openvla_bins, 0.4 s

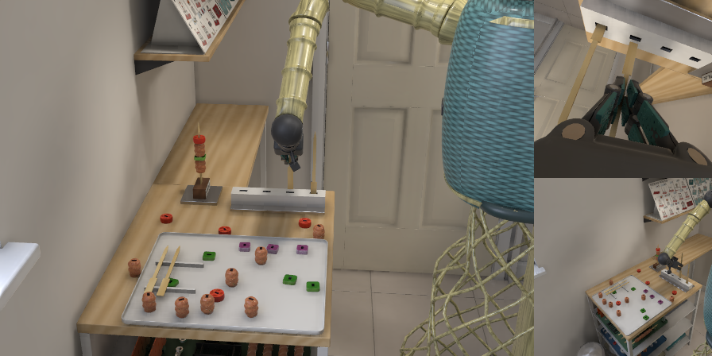R 69 -68 2161, 7 25 96, -100 -3 8, 8. Base. Camera 1049, 0 -90 -43

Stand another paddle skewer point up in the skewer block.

128 140 132 128 128 128 0 128 128 128
